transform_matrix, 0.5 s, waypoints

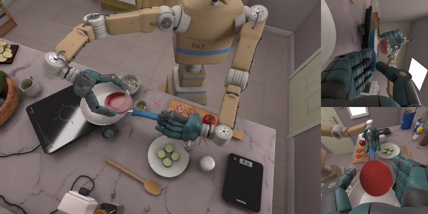R 488 -490 202, 29 80 -52, 88 -43 -17, 107, tips 0 -68 180, 43 65 184, 14 65 184, -14 65 184, -43 65 184. L 557 -282 134, -39 -91 -13, -6 -12 99, 9, tips 0 17 177, 43 -18 183, 14 -18 183, -14 -18 183, -43 -18 183. Camera 897 -348 879, -47 7 -88, 6 100 5
right matrix: 0.365 0.884 0.292 0.488 0.407 -0.433 0.804 -0.490 0.837 -0.175 -0.518 0.202; gripper: 0.107; thumb: 0.000 -0.068 0.180; index: 0.043 0.065 0.184; middle: 0.014 0.065 0.184; ring: -0.014 0.065 0.184; little: -0.043 0.065 0.184
left matrix: 0.919 -0.056 -0.390 0.557 -0.394 -0.117 -0.912 -0.282 0.005 0.992 -0.130 0.134; gripper: 0.009; thumb: 0.000 0.017 0.177; index: 0.043 -0.018 0.183; middle: 0.014 -0.018 0.183; ring: -0.014 -0.018 0.183; little: -0.043 -0.018 0.183

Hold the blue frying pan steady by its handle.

right matrix: 0.333 0.893 0.304 0.487 0.249 -0.394 0.885 -0.496 0.910 -0.219 -0.353 0.201; gripper: 0.092; thumb: 0.000 -0.043 0.180; index: 0.043 0.054 0.184; middle: 0.014 0.053 0.184; ring: -0.014 0.053 0.184; little: -0.043 0.054 0.184
left matrix: 0.919 -0.056 -0.390 0.557 -0.394 -0.115 -0.912 -0.282 0.006 0.992 -0.128 0.134; gripper: 0.001; thumb: 0.000 0.005 0.173; index: 0.043 -0.012 0.181; middle: 0.014 -0.012 0.181; ring: -0.014 -0.012 0.181; little: -0.043 -0.012 0.180
